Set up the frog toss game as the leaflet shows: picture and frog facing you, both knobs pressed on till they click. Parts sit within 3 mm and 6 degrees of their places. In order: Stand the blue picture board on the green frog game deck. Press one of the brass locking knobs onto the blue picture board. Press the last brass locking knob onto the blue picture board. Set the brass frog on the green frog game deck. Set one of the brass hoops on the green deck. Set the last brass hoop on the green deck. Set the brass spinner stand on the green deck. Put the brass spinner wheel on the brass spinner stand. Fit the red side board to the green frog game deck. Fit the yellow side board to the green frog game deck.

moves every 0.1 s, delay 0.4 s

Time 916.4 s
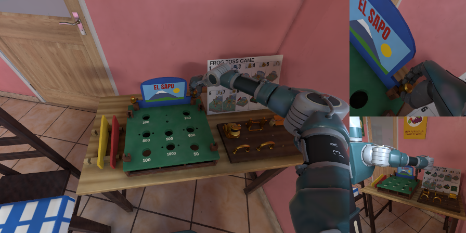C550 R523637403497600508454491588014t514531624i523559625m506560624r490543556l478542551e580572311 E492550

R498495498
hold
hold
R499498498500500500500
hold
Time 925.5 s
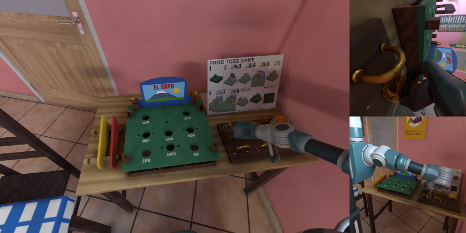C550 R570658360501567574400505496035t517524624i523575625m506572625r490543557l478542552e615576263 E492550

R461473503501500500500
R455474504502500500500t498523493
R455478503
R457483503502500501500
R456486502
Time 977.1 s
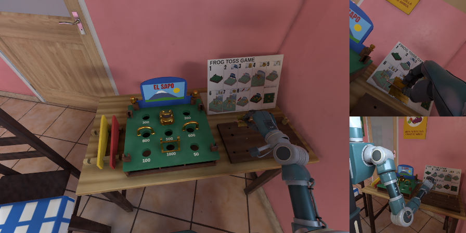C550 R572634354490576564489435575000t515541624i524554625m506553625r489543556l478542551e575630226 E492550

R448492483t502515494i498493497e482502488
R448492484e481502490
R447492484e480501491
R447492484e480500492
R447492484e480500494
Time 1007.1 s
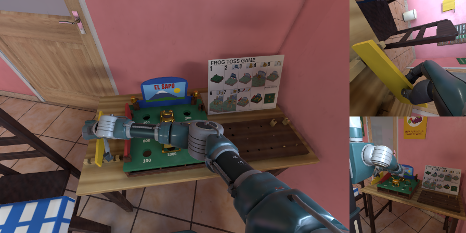C550 R412648348491581558401500486005t515538624i524557625m507557625r490542556l478541551e520598309 E492550

R532455502499500500500e532475513
R532455503
R533456503499500499500
R534458503
R537460504499500499500
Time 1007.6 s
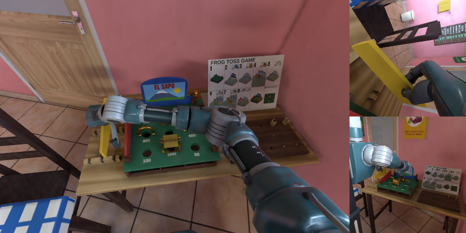C550 R425627349491582557401499486005t515538624i524557625m507557625r490542556l478541551e533590315 E492550

R541465504
R546471504499500500500
R549478505498501500500
R552485506
R553492505499500499500
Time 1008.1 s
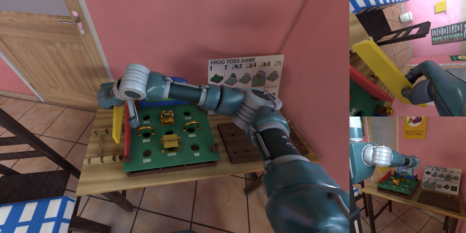C550 R445605352492583556401500486005t515538624i524557625m507558625r490542556l478541551e550577319 E492550

R553497505
R553501506499500500500e543494476
R553505506
R553508505499500499500
R551513504
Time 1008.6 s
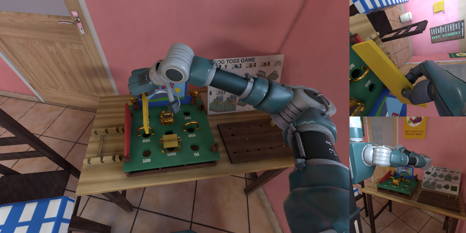C550 R472596355492584554401499486005t515538624i524557625m507558625r490542556l478541551e574572313 E492550

R550516505499500499500
R549520505
R547523505499500500500
R546526505
R545528505499500499500
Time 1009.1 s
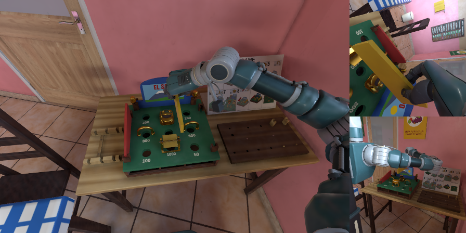C550 R501601359492584553401499486005t515538624i524557625m507558625r490542556l478541551e595571298 E492550

R540527504
R532526503
R519524502499501500500
R507522500e500502499
R500513499500500499500
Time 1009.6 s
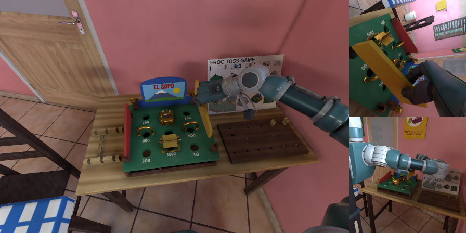C550 R527615362492585552401499486005t515538624i524557625m507558625r490542556l478541551e607572283 E492550

hold
hold
hold
hold
hold
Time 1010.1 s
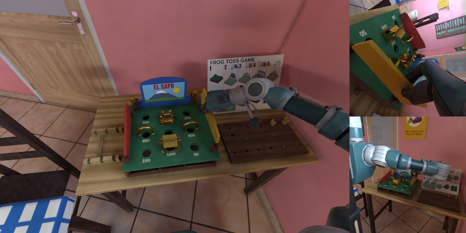C550 R534626363493586551401500486005t515538624i524557625m507558625r490542556l478541551e609573279 E492550

hold
R498499499
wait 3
R499499499500500501500
R499500500498500503500
R500502500498500503500
R499503499499500502500
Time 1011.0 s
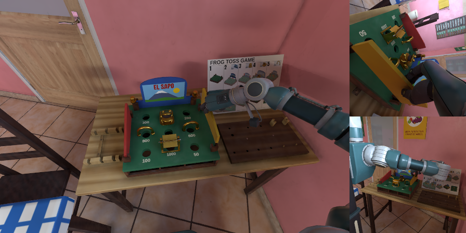C550 R534625363493586551401500486005t515538624i524557625m507558625r490542556l478541551e609573280 E492550

R499504498t503521492r500501500
R499504498
R499505499
R499505499
R499505498
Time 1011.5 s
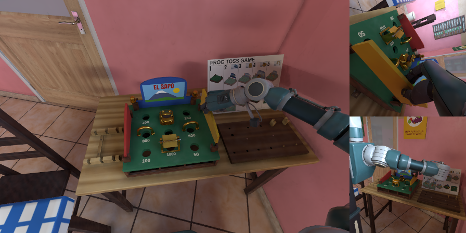C550 R534627363489587549401496486005t515538624i524557625m507558625r490542556l478541551e609573280 E492550

R499504498
R499503500
R499502502
R498500503
R498499502
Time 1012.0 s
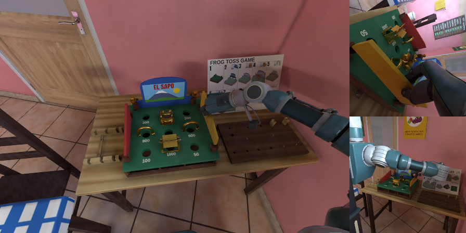C550 R534630363489587549401496486005t515538624i524557625m507557625r490543556l478541551e609575280 E492550

hold
hold
hold
R500501498502499500500
R500503497503499500500
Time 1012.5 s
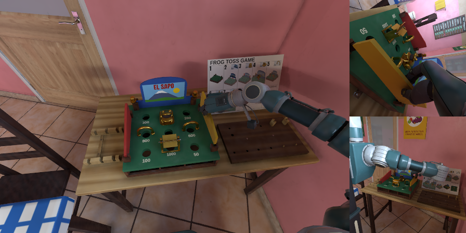C550 R533631364489587549401496486005t515538624i524557625m507557625r490543556l478541551e608576281 E492550

R500504496505500500500
R500503496506500500500
R500504496505500500500
R500505496505500501500
R499505496504500501500
R499504497
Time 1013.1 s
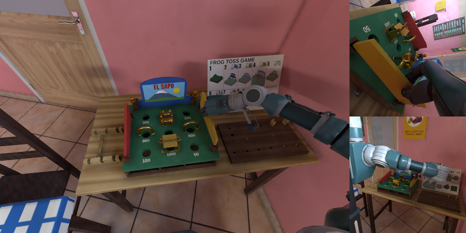C550 R534632364489584553401496486005t515538624i524557625m507557625r490543556l478541551e609576279 E492550

R499504499
R499505499
R499505499
R499505498
R499505499499500500500
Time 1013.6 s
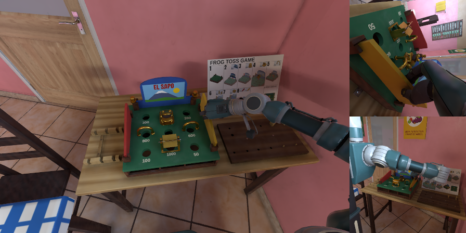C550 R534635363488580558401496485005t515538624i524557625m507557625r490543556l478541551e610576276 E492550

R499505499
R499504499
hold
hold
Rt502512496i498493497m499494497
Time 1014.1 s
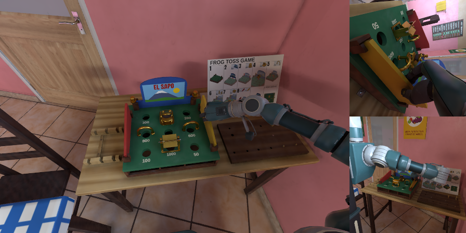C550 R534638363488581558401496485005t515538624i524557625m507557625r490543556l478541551e609578277 E492550

Rt500502500i500499500m500499500
Rt500499500i500501500m500501500
R499500499t500499500i500502500m500502500
Rt500499500i500502500
Rt500498500i500502500m500502500
Rt500493500i500506500m500507500r500499502l500499501
Rt500492500i500506500m500507500r500497504l500499503
Rm499504500r500498506l501497504
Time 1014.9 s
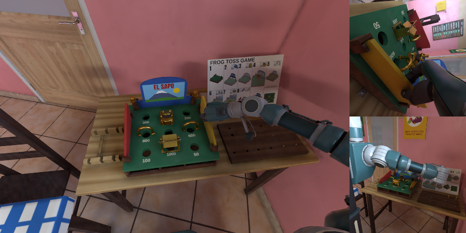C550 R534639363488581558401496485009t515535625i524559626m507560625r490543556l478541551e609578277 E492550

Rr500500504l501499505
Rr500500503
Rr500500502l500500502
R499495498r500500502l500500502
R499486496r500500502
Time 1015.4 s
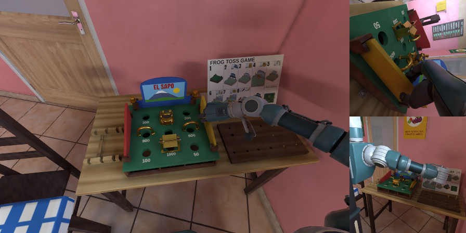C550 R534639363488581558401496485024t515528625i524566626m507566625r490541561l478539555e609578277 E492550

R500478492t500497500i500503500m500503500r500500502l501500502
R501474487t500491500i500509500m500509500
R502473480t500487500i500513500m500513500
R503473469
R503472461r500499501
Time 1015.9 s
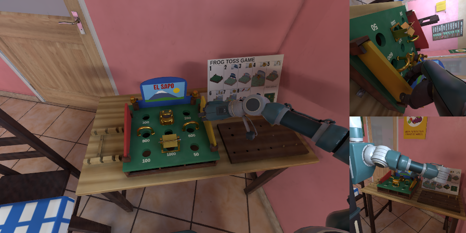C550 R534635362488581558401496485024t515527625i524566626m506566625r490541565l478539558e610577276 E492550

R504471458m500502500
R504471459
R503471460
R503475464500499499500
R502481472
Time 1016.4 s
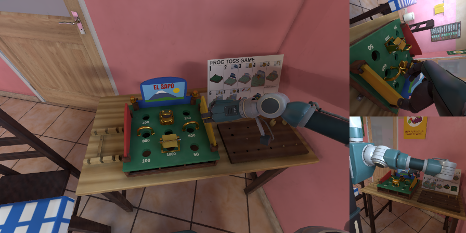C550 R536620347488581558401496486051t515514625i524580626m506580625r490540566l479539559e616566266 E492550

R500487482
R499494492
hold
hold
hold
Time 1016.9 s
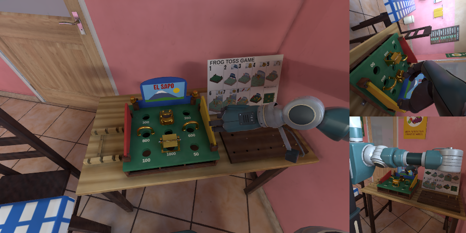C550 R539607329489581558401497485052t515514625i524580626m506580625r490540566l479539560e621551250 E492550

hold
hold
R499499499
hold
hold
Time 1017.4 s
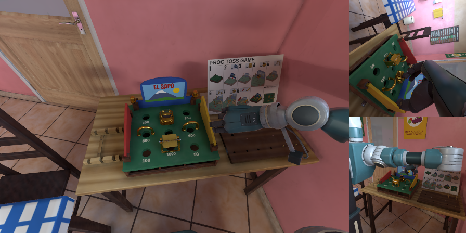C550 R539607328488581558401497485052t515514625i524580626m506580625r490540566l479539560e621549248 E492550

hold
hold
hold
hold
hold
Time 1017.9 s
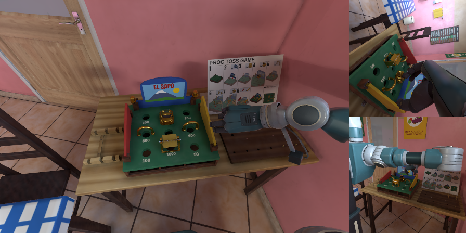C550 R539607328488581558401497485052t515514625i524580626m506580625r490540566l479539560e621549248 E492550

done
